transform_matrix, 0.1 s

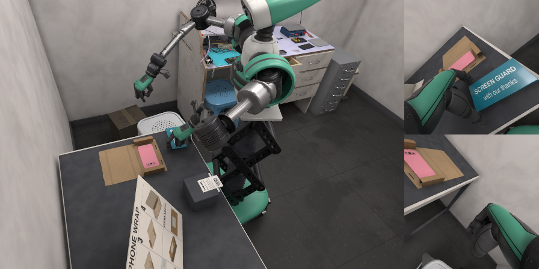R 528 -111 92, 0 0 -100, 78 62 0, 0, tips 21 44 80, 17 47 124, 6 43 75, -10 41 66, -22 38 59. L 332 133 26, 0 -2 -100, -95 -31 0, 94, tips 15 8 124, 24 -102 125, 6 -102 125, -10 -40 66, -21 -39 60. Base. Camera 336 1066 995, -8 -72 -69, -100 3 9
right matrix: -0.624 0.781 0.003 0.528 0.781 0.624 -0.004 -0.111 -0.005 0.000 -1.000 0.092; gripper: 0.000; thumb: 0.021 0.044 0.080; index: 0.017 0.047 0.124; middle: 0.006 0.043 0.075; ring: -0.010 0.041 0.066; little: -0.022 0.038 0.059
left matrix: 0.310 -0.951 0.003 0.332 -0.951 -0.310 -0.018 0.133 0.018 0.003 -1.000 0.026; gripper: 0.094; thumb: 0.015 0.008 0.124; index: 0.024 -0.102 0.125; middle: 0.006 -0.102 0.125; ring: -0.010 -0.040 0.066; little: -0.021 -0.039 0.060
base: 0.000 0.000 0.000

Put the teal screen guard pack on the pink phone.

right index: 0.017 0.048 0.124; middle: 0.006 0.043 0.074; little: -0.021 0.039 0.059
left matrix: 0.297 -0.955 -0.006 0.344 -0.955 -0.297 -0.020 0.107 0.018 0.012 -1.000 0.032; middle: 0.007 -0.101 0.126; little: -0.021 -0.039 0.059
